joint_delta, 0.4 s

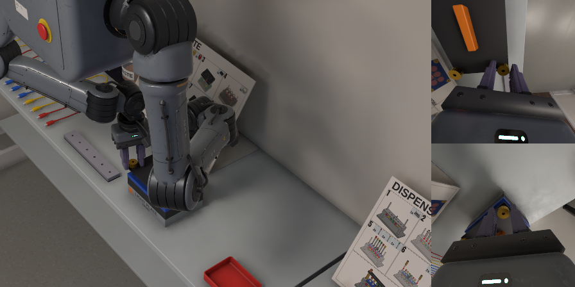R joints -7 14 -31 99 -60 -81 -57, 264 -89 114, 1 0 -100, -52 -85 0, 32. L joints -20 13 -56 106 53 -79 78, 164 57 113, 0 -1 -100, -96 27 0, 32. Torso joints 728. Base. Camera -609 -1149 1381, 51 58 -64, 77 -63 4

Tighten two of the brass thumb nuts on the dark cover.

R553517460476380530374488 L489453514480629524634488 B500500500
